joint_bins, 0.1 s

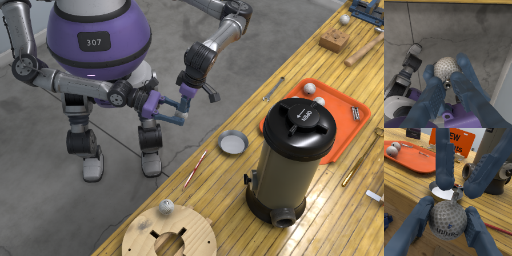R joints 61 -8 -79 65 -132 11 9, 539 288 86, 37 91 -18, 93 -38 1, 37. L joints 84 47 -72 82 -83 100 96, 542 295 132, -8 -21 -97, 88 -48 3, 9. Torso joints 249. Camera 1415 199 1059, -64 9 -76, 11 99 2

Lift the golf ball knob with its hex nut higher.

128 128 129 129 128 129 128 0 127 129 128 129 128 127 128 1 128
